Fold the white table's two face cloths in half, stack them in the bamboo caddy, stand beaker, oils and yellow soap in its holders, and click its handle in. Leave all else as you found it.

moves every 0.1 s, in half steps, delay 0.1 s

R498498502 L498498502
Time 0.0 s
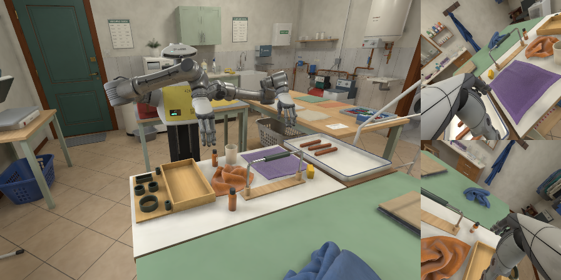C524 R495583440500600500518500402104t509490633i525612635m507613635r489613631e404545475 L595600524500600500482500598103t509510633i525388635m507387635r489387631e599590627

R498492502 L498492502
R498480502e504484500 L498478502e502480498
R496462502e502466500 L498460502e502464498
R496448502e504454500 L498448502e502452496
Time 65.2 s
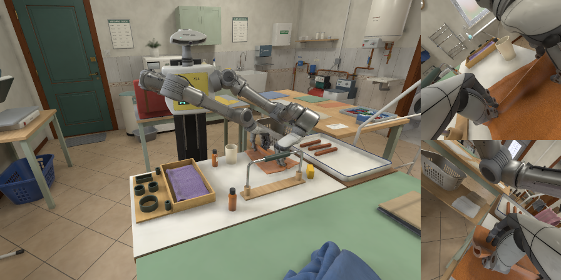C524 R561633510503600501594497534030t515527634i525574635m506574635r489574631e459543486 L578632470497600499593503538000t517459635i526446636m503446635r489449631e602601561

R496512504 Lt506458477
R496506504 Lt506458477
Lt506458477
Lt506458477
Rt500502500i500497500m500497500r500497500 Lt506458477
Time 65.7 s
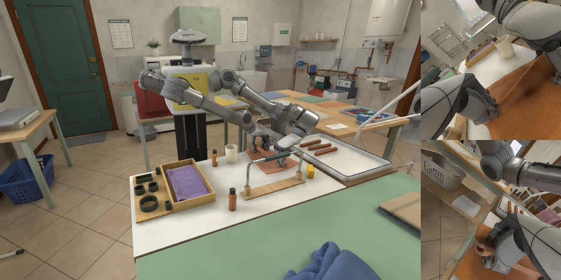C524 R561635510503600501594497534029t515528634i525574635m506574635r489574631e459545486 L578633470497600499593503538000t517459635i526446636m503446635r489449631e602601561

Rt501504500i500495500m500495500r500495500 Lt506458477
Ri500495500r500495500 Lt506458477
Rt501504500i500495500m500495500r500495500 Lt506458477
Rt501504500i500495500m500495500r500495500 Lt506458477
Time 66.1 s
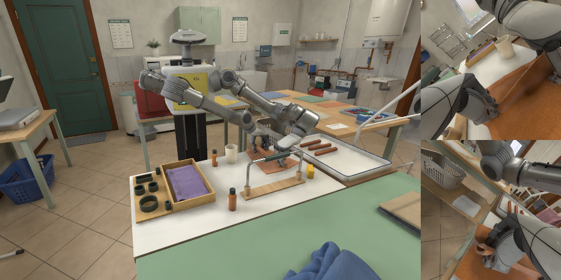C524 R561635510503600501594497534024t515529634i525569635m506569635r489569631e459545486 L578633470497600499593503538000t517459635i526446636m503446635r489449631e602601561

Rt501505500i500495500m500495500r500495500 Lt506458477
Ri500494500m500495500r500495500 Lt506458477
Rt501506500i500494500m500495500r500495500 Lt506458477
Rt501506500i500494500m500495500r500494500 Lt506458477
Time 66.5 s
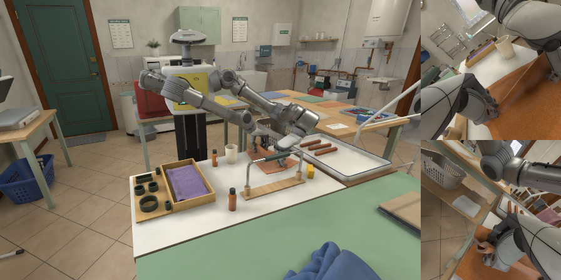C524 R561635510503600501594497534015t515532634i525563636m506563635r489563632e459545486 L578633470497600499593503538000t517459635i526446636m503446635r489449631e602601561

Rt501506500i500494500m500495500r500494500 Lt506458477
Rt500502500i500494500m500495500r500494500 Lt506458477
Ri500493499m500495500r500494500 Lt506458477
Ri500494498m500494499r500495500 Lt506458477
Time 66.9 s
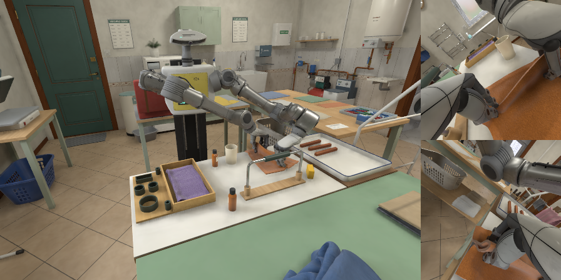C524 R561635510503600501594497534007t516534635i525557636m506558636r489556632e459545486 L578633470497600499593503538000t517459635i526446636m503446635r489449631e602601561

Rm500494499 Lt506458477
Rt501510498i499496499m500498499 Lt506458477
Rt503525492i496489496m500495497 Lt506458477
Rt505539483i494481491m499491494 Lt506458477
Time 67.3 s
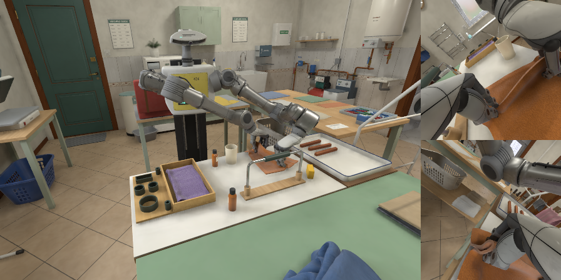C524 R561635510503600501594497534003t516534635i526553635m506554635r489552632e459545486 L578633470497600499593503538000t517459635i526446636m503446635r489449631e602601561

Rt506543478i493477488m499489493 Lt506458477
Rt506542479m499489494 Lt506458477
Rt506542479 Lt506458477
Rt506542479m498488494 Lt506458477
Rt506542479 Lt506458477
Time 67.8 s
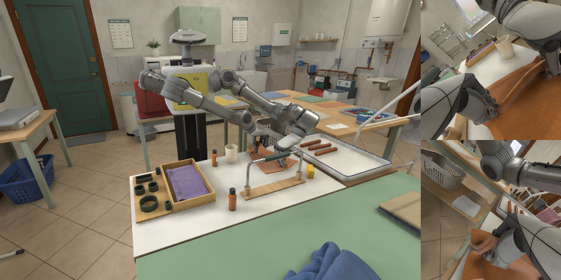C524 R561635510503600501594497534000t516537634i525552635m507554635r489552632e459545486 L578633470497600499593503538000t517459635i526446636m503446635r489449631e602601561

Rt506542479m499487494 Lt506458477
Rt506542479m503488494 Lt506458477
Rt506542479 Lt506458477
Rt506542479 Lt506458477
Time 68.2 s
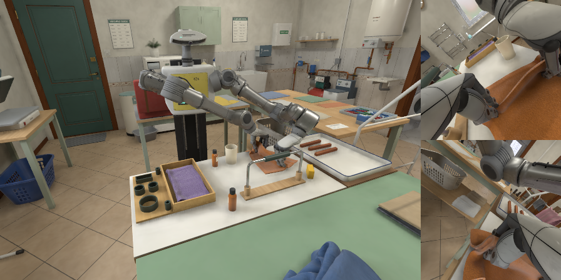C524 R561635510503600501594497534000t516538634i526552635m507553635r489552632e459545486 L578633470497600499593503538000t517459635i526446636m503446635r489449631e602601561

R498504502t506542479 Lt506458477
R498500502t506542479 L498496500t506458477
R498492502t506542479 L498490502t506458477
R498478500t506542479 L496482504t506458477
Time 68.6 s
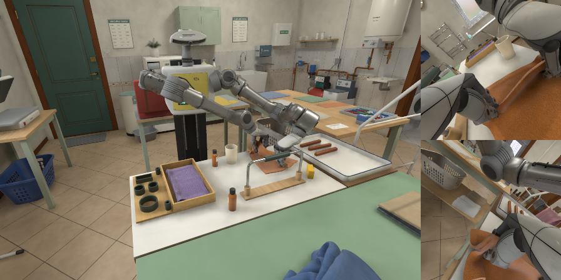C524 R561635510503600501594497534000t516538634i526552635m503553635r489551632e459545486 L578632470497600499593503538000t517459635i526446636m503446635r489449631e602601561

R500466498t506542479 L496478506t506458477
R498462498t506542479 L496476508t506458477
R498472500t506541479 L496482506t506458477
R498484502t506541479 Lt506458477
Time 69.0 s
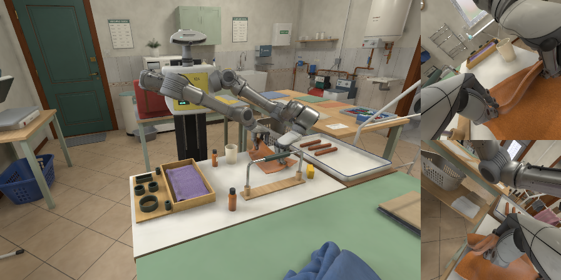C524 R562630509503600501594497534000t517539634i526553635m503553635r489551632e459541486 L578629470497600499593503538000t517459635i526446636m503446635r489449631e603600562

Rt506541479 L498496502t506458477
Rt506541479 Lt506458477
Rt506541479 L498498502t506458477
Rt506541479 Lt506458477
Rt505538482i493479489m503490494r500502500 Lt506458477
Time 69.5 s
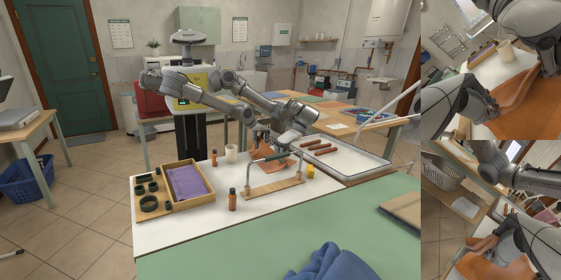C524 R562628509503600501594497534000t517539634i526553635m503553635r489551632e458540486 L578628471497600499593503538000t517459635i526446636m503446635r489449631e603599562

Rt502521491i497494496m503501498r500512502 Lt506458477
Rt499498498i499512500m502516500r500519500 Lt506458477
Rt498487500i501519500r500520500 Lt506458477
Rt497484501i499520500m500517500r500514499 Lt506458477
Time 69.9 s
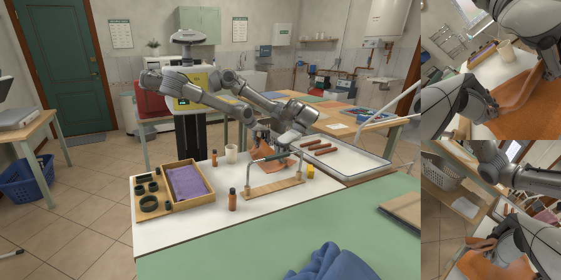C524 R562628509503600501594497534005t517540633i525560635m506562635r489565632e458540486 L578628471497600499593503538000t517459635i526446636m503446635r489449631e603599561

Rm500510500 Lt506458477
Rt499496500i499504500m500505500 Lt506458477
Lt506458477
Rt500501500 Lt506458477
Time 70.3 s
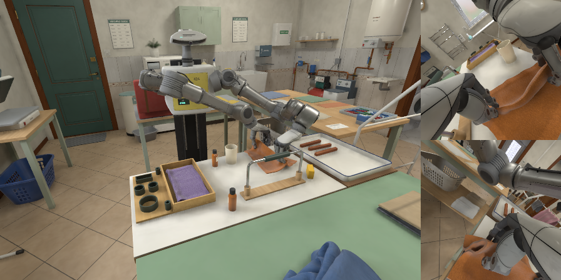C524 R562628509503600501594497534033t514526634i525576636m506575635r489576632e458540486 L578628471497600499593503538000t517459635i526446636m503446635r489449631e603599561

Ri500499500 Lt506458477
Lt506458477
Lt506458477
Lt506458477
Lt506458477
R496494502 Lt506458477
R496486502 Lt506458477
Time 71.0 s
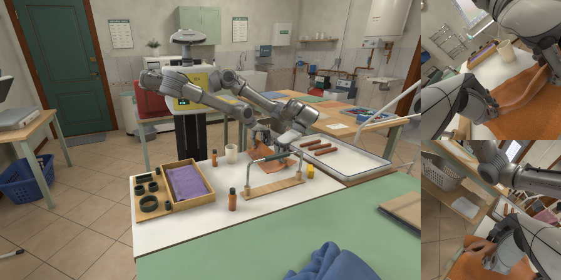C524 R562628509503600501594497534032t515526634i525575636m506575635r489576632e458540486 L578628471497600499593503538000t517459635i526446636m503446635r489449631e603599561

R498482502 Lt506458477
R498480504 Lt506458477
R498484504 Lt506458477
R498490502 Lt506458477
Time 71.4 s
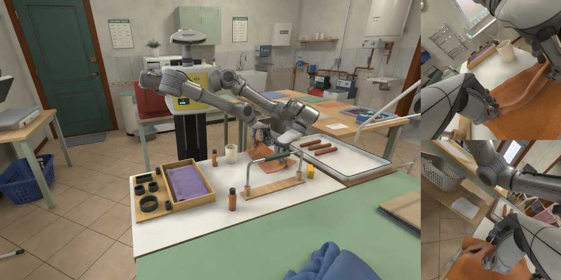C524 R562625509503600501594497534032t515526634i525575636m506575635r489576632e458538485 L578628471497600499593503538000t517459635i526446636m503446635r489449631e603599561

Lt506458477
Lt506458477
Lt506458477
R500500502t500503500i500496500m500497500r500496500 Lt506458477
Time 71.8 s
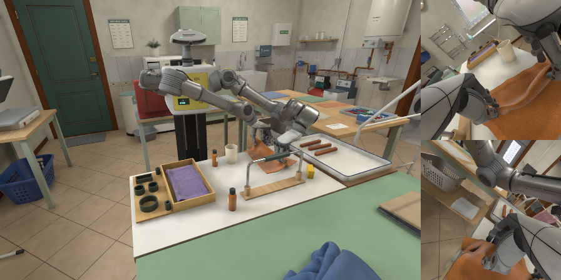C524 R562624509503600501594497534032t515526634i525575636m506575635r489576632e458538485 L578628471497600499593503538000t517459635i526446636m503446635r489449631e603599561

R506504498t501505500i500495500m500496500r500494500 Lt506458477
R510506499i500494500m500496500r500494500e512512507 Lt506458477
Rt501504500i500494500m500496500r500494500e512504507 Lt506458477
R500500502t501503500i500494500m500496500r500494500 Lt506458477
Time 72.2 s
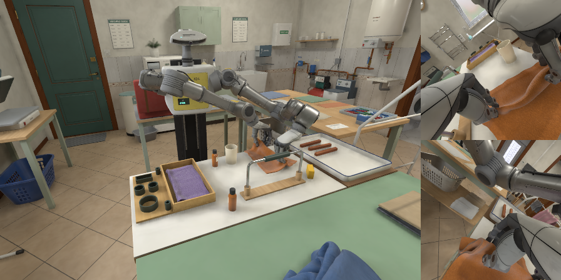C524 R564625509503600501594497534023t515531634i525569636m506571635r489570632e459539486 L578628471497600499593503538000t517459635i526446636m503446635r489449631e603599561

Rt501503500i500494500m500496500r500494500 Lt506458477
Rt501504500i500494500m500496500r500494500 Lt506458477
Ri500494499m500496500r500494500 Lt506458477
Rt501504500i500494499m500495500r500494500 Lt506458477
